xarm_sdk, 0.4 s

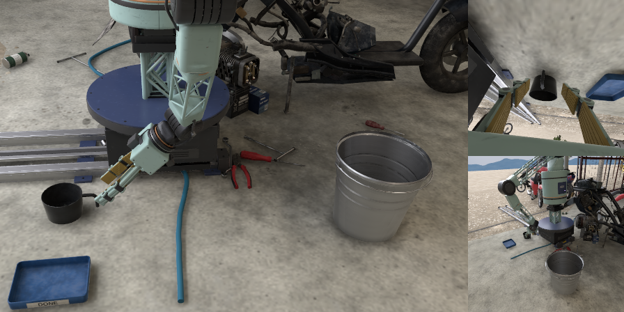R -181 -328 106, -69 9 -72, -12 -99 -1, 90. Base. Camera -51 -1490 1013, 18 81 -56, 98 -18 6
arm.set_servo_cartesian([-180.7, -327.7, 106.2, -179.3, 44.0, -6.2])
arm.set_gripper_position(437)
base.move(0.0, 0.0, 0.0)

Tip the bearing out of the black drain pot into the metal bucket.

arm.set_servo_cartesian([-218.9, -322.1, 63.9, -180.0, 44.1, -5.9])
arm.set_gripper_position(263)
